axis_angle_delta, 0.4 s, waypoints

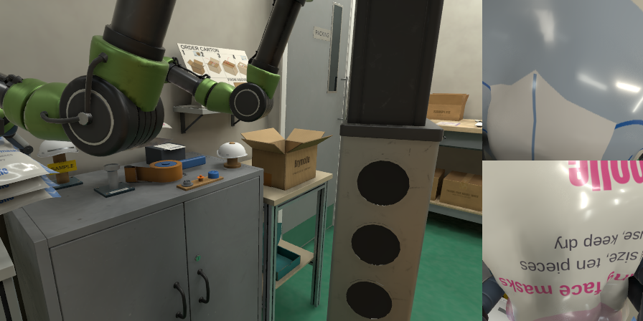R 602 -166 286, 3 17 -98, -97 26 2, 87, tips 0 -53 145, 12 52 146, -12 50 146. L 608 223 259, 26 2 -96, -11 -99 -5, 96, tips 0 57 145, 12 -55 146, -12 -56 146. Base. Camera -95 540 436, 39 -88 -25, -91 -41 -1

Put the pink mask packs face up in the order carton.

right position: -4.5 5.5 1.4; rotation: -0.04 -0.03 1.00 3.0; gripper: 7.2; thumb: 0.0 0.3 0.0; index: 0.0 -0.3 0.0; middle: 0.0 -0.1 0.0
left position: 1.3 8.9 2.9; rotation: -0.15 0.08 0.99 13.5; gripper: 8.1; thumb: 0.0 -0.4 0.0; index: 0.0 0.3 0.0; middle: 0.0 0.4 0.0
base: 0.0 0.0 0.0
